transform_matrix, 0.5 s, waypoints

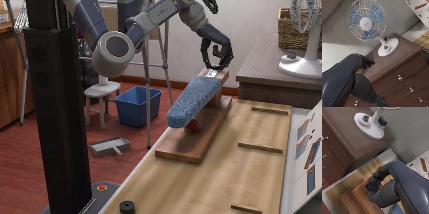R 461 39 144, -1 1 -100, 93 38 -1, 22, tips 15 28 124, 24 64 125, 6 66 126, -9 41 58, -21 41 52. L 323 358 243, 34 0 -94, -94 0 -34, 96, tips 15 12 123, 21 -106 124, 4 -106 125, -13 -107 122, -28 -104 102. Base. Camera 705 -1077 477, -33 86 -39, 93 36 -1
right matrix: -0.379 0.925 -0.008 0.461 0.925 0.379 0.005 0.039 0.008 -0.005 -1.000 0.144; gripper: 0.022; thumb: 0.015 0.028 0.124; index: 0.024 0.064 0.125; middle: 0.006 0.066 0.126; ring: -0.009 0.041 0.058; little: -0.021 0.041 0.052
left matrix: -0.002 -0.941 0.340 0.323 -1.000 0.003 0.004 0.358 -0.005 -0.340 -0.941 0.243; gripper: 0.096; thumb: 0.015 0.012 0.123; index: 0.021 -0.106 0.124; middle: 0.004 -0.106 0.125; ring: -0.013 -0.107 0.122; little: -0.028 -0.104 0.102
base: 0.000 0.000 0.000

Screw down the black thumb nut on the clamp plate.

right matrix: 0.477 0.879 0.006 0.462 0.879 -0.477 0.001 0.039 0.003 0.005 -1.000 0.145; gripper: 0.007; thumb: 0.015 0.033 0.123; index: 0.023 0.059 0.124; middle: 0.006 0.060 0.123; ring: -0.010 0.042 0.057
left matrix: -0.002 -0.940 0.341 0.323 -1.000 0.004 0.004 0.358 -0.005 -0.341 -0.940 0.242
